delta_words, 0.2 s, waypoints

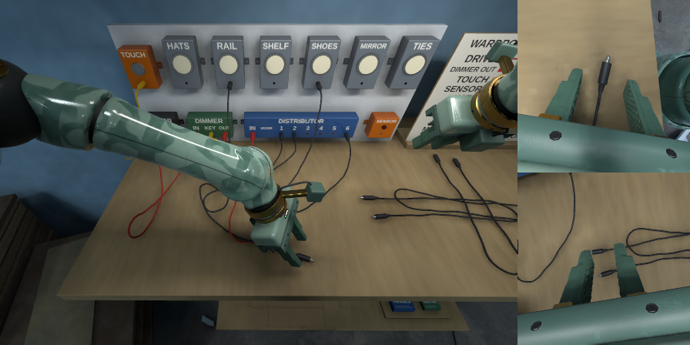R 314 265 344, -1 85 52, 100 1 -1, 24. L 77 432 220, 47 87 -15, -32 1 -95, 46. Base. Head 0 45. Camera 469, 0 71 71, 100 0 0

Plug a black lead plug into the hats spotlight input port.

R up 1 tipaway 1 tipleft 1 L right 2 down 9 near 1 cw 1 close 20 B500500500
